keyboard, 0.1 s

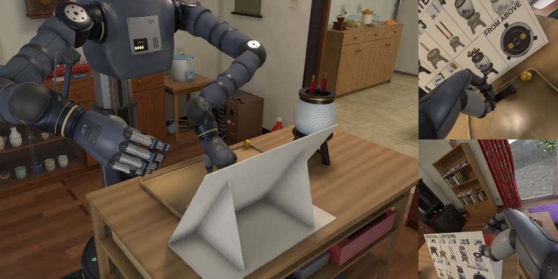R -95 293 619, 73 48 48, 56 -1 -83, 34, tips 15 23 125, 21 71 125, 4 71 125, -12 72 122, -28 74 109. L 25 560 918, 0 100 0, -61 0 79, 11, tips 15 -32 124, 24 -57 125, 7 -58 125, -10 -40 66, -22 -39 59. Base. Camera 618, 0 41 91, 100 -1 0

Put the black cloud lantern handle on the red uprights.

L> x11 thumb 1 -5 -2 index 0 2 -1 middle 0 3 -1 ring 0 0 -2 little 1 0 -3
